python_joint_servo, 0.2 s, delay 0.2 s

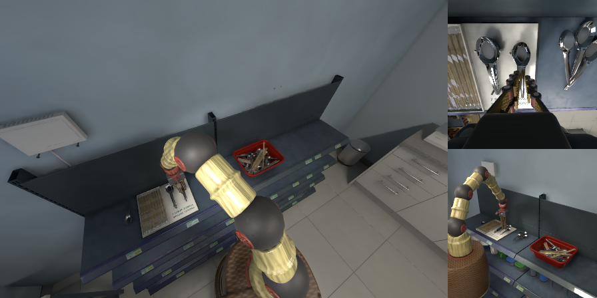R joints -35 35 25 83 -2 40 18, 539 347 72, -3 -5 -100, 31 -95 4, 12. Torso joints 447. Base. Camera 56 181 956, 65 -14 -75, -20 -98 0
arm.servo_j([-0.607, 0.609, 0.437, 1.451, -0.033, 0.694, 0.313])
arm.gripper.move(0.012)
torso.move(0.447)
base.move(0.000, 0.000, 0.000)

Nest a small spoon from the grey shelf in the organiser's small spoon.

arm.servo_j([-0.617, 0.664, 0.441, 1.414, -0.039, 0.693, 0.328])
arm.gripper.move(0.007)
